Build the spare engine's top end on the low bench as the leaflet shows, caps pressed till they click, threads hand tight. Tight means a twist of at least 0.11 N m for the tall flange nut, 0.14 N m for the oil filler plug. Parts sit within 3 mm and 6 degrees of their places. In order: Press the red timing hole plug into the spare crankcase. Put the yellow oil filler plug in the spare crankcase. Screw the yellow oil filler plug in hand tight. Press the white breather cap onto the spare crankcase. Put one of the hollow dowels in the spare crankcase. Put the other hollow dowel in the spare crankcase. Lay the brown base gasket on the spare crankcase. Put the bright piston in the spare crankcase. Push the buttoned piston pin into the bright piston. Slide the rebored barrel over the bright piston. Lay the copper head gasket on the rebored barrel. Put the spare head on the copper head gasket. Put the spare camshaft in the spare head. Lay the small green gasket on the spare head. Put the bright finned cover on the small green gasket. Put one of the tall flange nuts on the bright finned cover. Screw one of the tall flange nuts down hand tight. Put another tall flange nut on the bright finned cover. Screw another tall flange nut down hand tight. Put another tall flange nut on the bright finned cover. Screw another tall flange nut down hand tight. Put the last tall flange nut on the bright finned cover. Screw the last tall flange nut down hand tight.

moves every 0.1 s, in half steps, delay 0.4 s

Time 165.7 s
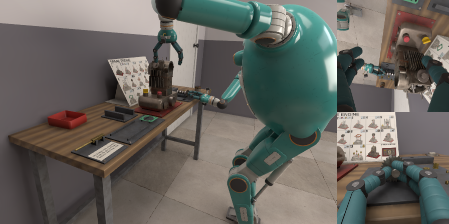C520 R541589594413486547548499588001t500491645i512505645m488513647e636545597 L500526502507597524404500526103t500561646i512440647m488440647e500476414

Rt500527483i500490495m500471485
R502494501
R502484501
R502468501
R500454500
R498444493i500492496m500470484e504472521
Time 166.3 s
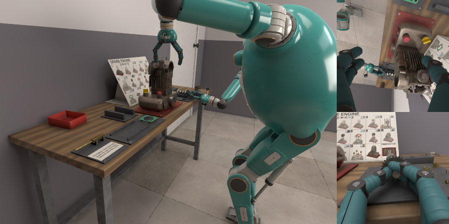C520 R541590594413487547548499588000t500492644i512500643m488514647e636545597 L500526502507597524404500526103t500561646i512440647m488440647e500476414

R497434482e502472520
R496432466499502502500e503482513
R497440449e499498502
R496448435499502502500e493512492
